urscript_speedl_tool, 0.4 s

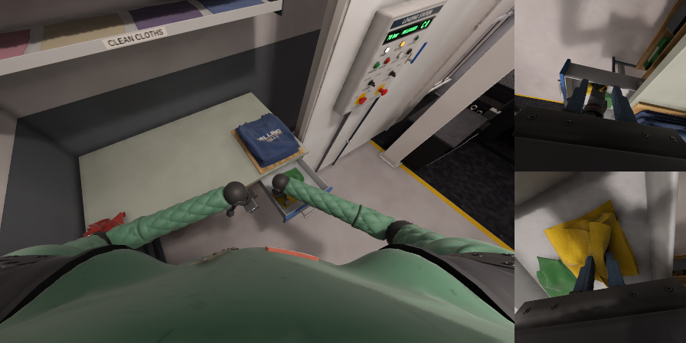R 157 940 421, 20 97 14, -86 24 -45, 20. L -14 768 302, 32 93 20, -53 0 85, 40. Base. Head 0 58. Camera 1665, 0 85 52, 100 0 0

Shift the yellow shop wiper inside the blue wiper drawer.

speedl(in_tool([0.003, 0.020, -0.025, -0.03, -0.02, -0.04]), a=5) # right
rq_move(209) # right
speedl(in_tool([0.000, 0.000, 0.000, 0.00, 0.00, 0.00]), a=5) # left
rq_move(163) # left
set_base([0.000, 0.000, 0.000])
set_head([0.00, 0.00])
